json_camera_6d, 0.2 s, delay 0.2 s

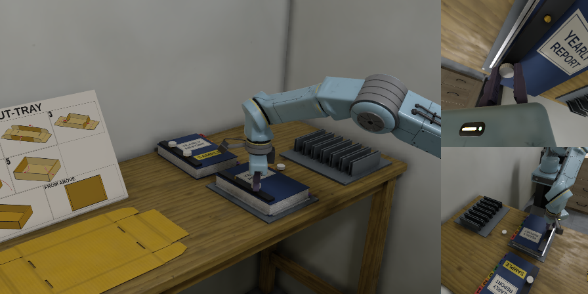R 93 89 1424, -3 91 40, 3 -40 91, 23. Base. Camera 1531, 3 -91 -41
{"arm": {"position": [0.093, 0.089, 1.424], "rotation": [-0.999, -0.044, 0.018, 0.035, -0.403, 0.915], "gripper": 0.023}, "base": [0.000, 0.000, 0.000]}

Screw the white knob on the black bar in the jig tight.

{"arm": {"position": [0.100, 0.091, 1.423], "rotation": [-0.767, -0.284, 0.575, 0.641, -0.294, 0.709], "gripper": 0.017}, "base": [0.000, 0.000, 0.000]}
